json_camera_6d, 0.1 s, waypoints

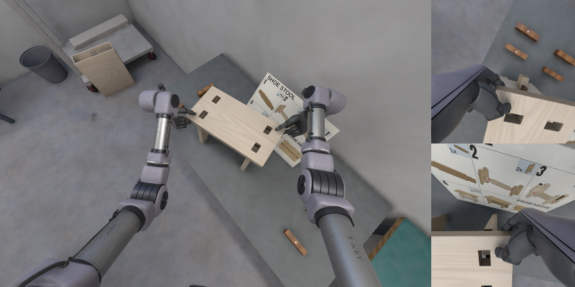R 278 -60 778, -83 41 38, 47 17 86, 22, tips 15 29 124, 22 67 125, 5 66 125, -12 43 56, -28 40 51. L -106 -125 801, 84 -7 54, 47 -43 -77, 22, tips 15 -32 123, 22 -69 125, 5 -68 125, -12 -43 56, -28 -40 51. Base. Camera 950, 0 -36 -93
{"right": {"position": [0.278, -0.060, 0.778], "rotation": [-0.285, -0.897, 0.339, 0.475, 0.175, 0.863], "gripper": 0.022, "thumb": [0.015, 0.029, 0.124], "index": [0.022, 0.067, 0.125], "middle": [0.005, 0.066, 0.125], "ring": [-0.012, 0.043, 0.056], "little": [-0.028, 0.040, 0.051]}, "left": {"position": [-0.106, -0.125, 0.801], "rotation": [-0.286, -0.899, 0.332, 0.467, -0.434, -0.771], "gripper": 0.022, "thumb": [0.015, -0.032, 0.123], "index": [0.022, -0.069, 0.125], "middle": [0.005, -0.068, 0.125], "ring": [-0.012, -0.043, 0.056], "little": [-0.028, -0.040, 0.051]}, "base": [0.000, 0.000, 0.000]}

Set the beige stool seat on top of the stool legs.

{"right": {"position": [0.279, -0.059, 0.785], "rotation": [-0.285, -0.895, 0.342, 0.481, 0.175, 0.859], "gripper": 0.007, "thumb": [0.019, 0.056, 0.113], "index": [0.020, 0.047, 0.118], "middle": [0.005, 0.048, 0.116], "ring": [-0.012, 0.043, 0.056], "little": [-0.027, 0.040, 0.051]}, "left": {"position": [-0.106, -0.123, 0.809], "rotation": [-0.285, -0.899, 0.333, 0.475, -0.434, -0.765], "gripper": 0.007, "thumb": [0.019, -0.056, 0.114], "index": [0.022, -0.053, 0.121], "middle": [0.005, -0.049, 0.115], "ring": [-0.012, -0.043, 0.055], "little": [-0.027, -0.039, 0.051]}, "base": [0.000, 0.000, 0.000]}
